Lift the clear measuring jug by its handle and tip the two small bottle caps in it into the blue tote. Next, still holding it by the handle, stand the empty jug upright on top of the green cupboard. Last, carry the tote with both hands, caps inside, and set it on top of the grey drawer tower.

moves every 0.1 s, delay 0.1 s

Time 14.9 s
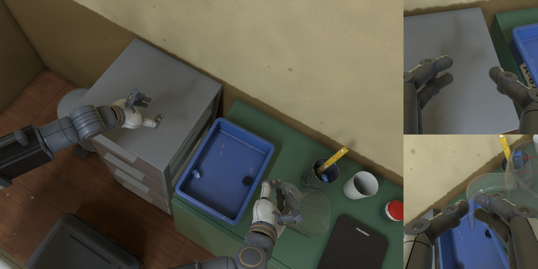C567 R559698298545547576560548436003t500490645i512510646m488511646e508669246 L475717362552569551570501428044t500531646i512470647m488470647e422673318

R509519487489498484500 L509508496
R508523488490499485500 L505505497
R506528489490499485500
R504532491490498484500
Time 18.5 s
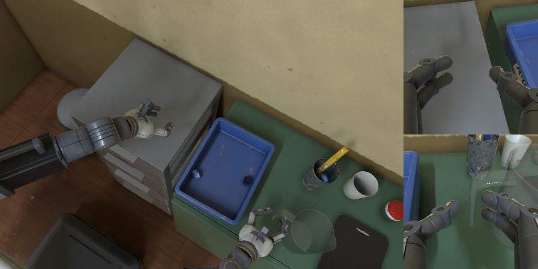C567 R564737287564542564574489433025t500479645i512520647m488520646e503703243 L483721357550569552573500431045t500532646i512470647m488470647e429677315

R483479488500498501500 L523500473500493500500
R483469493499497503500t500497500i500503500m500503500 L525500470500492500500
R482468510497495506500t500490500i500510500m500510500 L526501470500492500500
R480474530495492508500 L526502472500493500500
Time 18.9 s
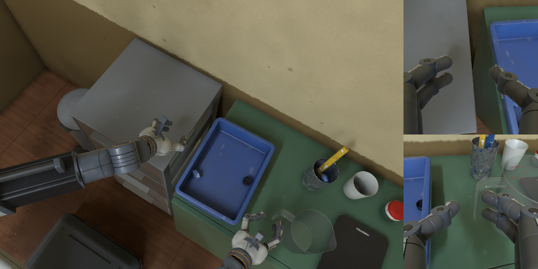C567 R557728283561545565576491436027t500477645i512522647m488522646e497695239 L493722345543569557580500440045t500532646i512470647m488470647e441677304

R484487541495491508500 L525506476500493500500
R489501544495491508500 L523509480500494500500
R495511540496492508500 L519512487500495500500
R498515533497494507500 L514514493500496500500
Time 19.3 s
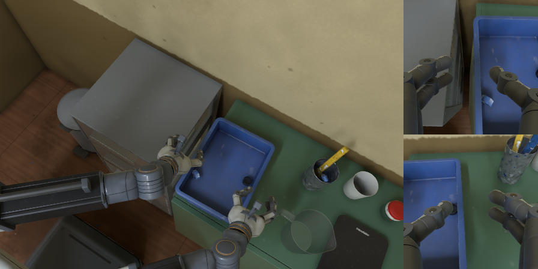C567 R551725301546557568585496447044t500469645i512530647m488530646e499686250 L504725335537569562585500448045t500532646i512470647m488470647e455680293

R500516524498496504500 L509514499499497500500
R500514516499497502500 L505512502
R500509508 L502507502
hold
